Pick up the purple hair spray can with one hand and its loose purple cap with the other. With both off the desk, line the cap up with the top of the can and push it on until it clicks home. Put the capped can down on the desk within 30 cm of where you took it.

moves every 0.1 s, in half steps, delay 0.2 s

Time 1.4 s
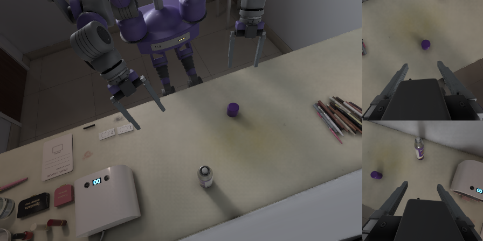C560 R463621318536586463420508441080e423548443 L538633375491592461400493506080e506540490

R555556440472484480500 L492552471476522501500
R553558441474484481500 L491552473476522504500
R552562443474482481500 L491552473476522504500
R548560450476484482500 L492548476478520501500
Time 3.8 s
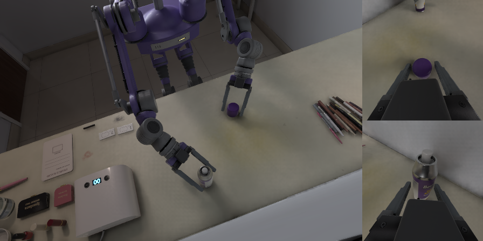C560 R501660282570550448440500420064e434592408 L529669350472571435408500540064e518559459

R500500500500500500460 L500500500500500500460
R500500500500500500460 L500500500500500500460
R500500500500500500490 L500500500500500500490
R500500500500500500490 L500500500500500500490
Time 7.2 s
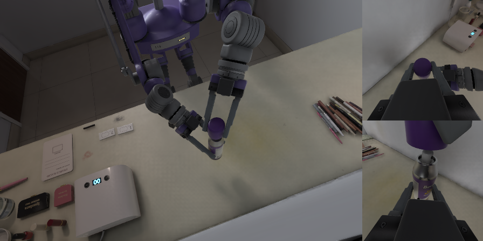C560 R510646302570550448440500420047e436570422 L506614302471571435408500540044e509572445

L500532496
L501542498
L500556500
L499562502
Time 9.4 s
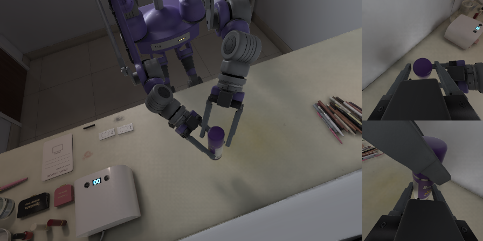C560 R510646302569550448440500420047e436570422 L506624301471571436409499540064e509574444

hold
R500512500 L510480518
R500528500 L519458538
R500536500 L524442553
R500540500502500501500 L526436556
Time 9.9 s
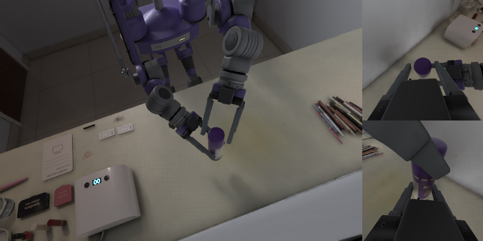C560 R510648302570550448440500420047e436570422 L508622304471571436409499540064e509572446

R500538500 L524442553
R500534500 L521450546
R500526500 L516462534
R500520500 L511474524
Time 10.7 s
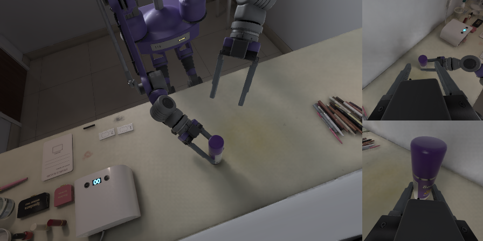C560 R510660302569550448440500420047e438577418 L515604320471571436409499540064e510555461

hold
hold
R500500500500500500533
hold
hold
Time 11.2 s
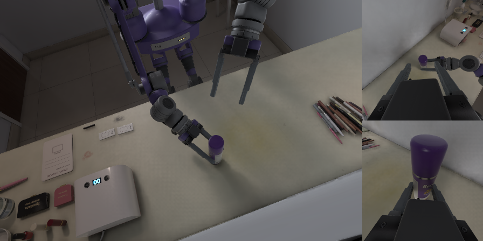C560 R510660302569550448440500420047e438577417 L515603321471571436409499540064e510555462

hold
hold
hold
R491492506
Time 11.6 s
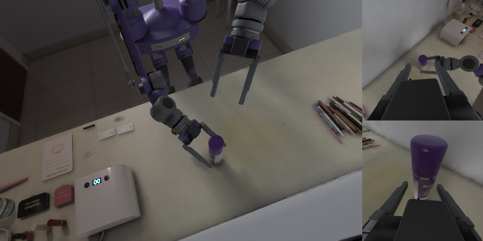C560 R510660302569550448440500420080e438577417 L515603321471571436409499540064e510555462

R475480517
R456464532
R443450542
R440440547
R441436545
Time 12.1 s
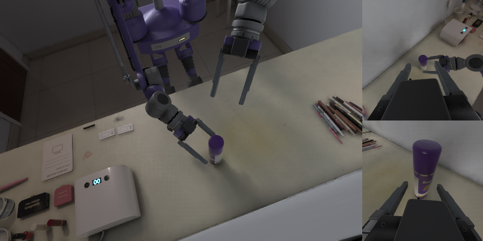C560 R505656306569550448440500420080e435571421 L515603321471571436409499540064e510555462

R446434541
R453438537
R467454526
R484480511
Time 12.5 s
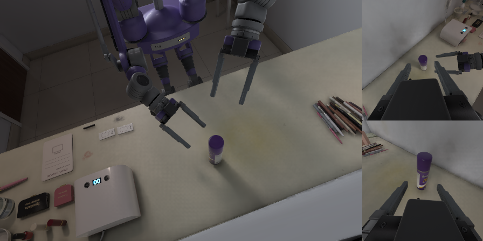C560 R492642315569550448440500420080e428557432 L515603321471571436409499540064e510555462

R497496501
hold
hold
hold
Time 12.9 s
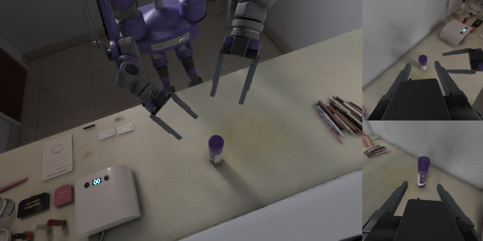C560 R488636319569550448440500420080e426553437 L515603321471571436409499540064e510555462

hold
hold
hold
hold
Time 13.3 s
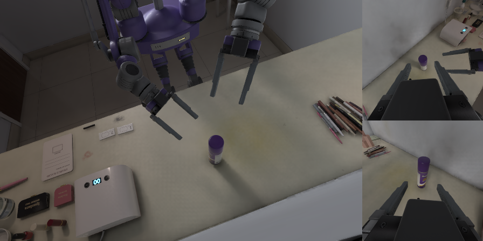C560 R488636319569550448440500420080e426553437 L515603321471571436409499540064e510555462

hold
hold
hold
hold
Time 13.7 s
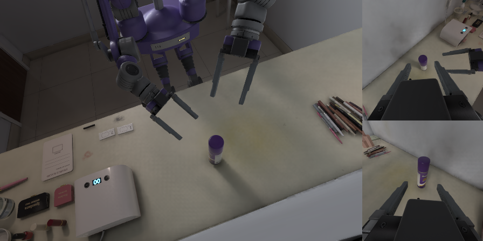C560 R488636319569550448440500420080e426553437 L515603321471571436409499540064e510555462

hold
hold
hold
hold
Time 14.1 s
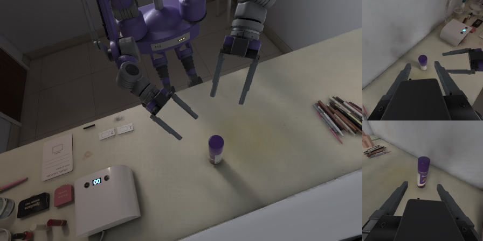C560 R488636319569550448440500420080e426553437 L515603321471571436409499540064e510555462

done
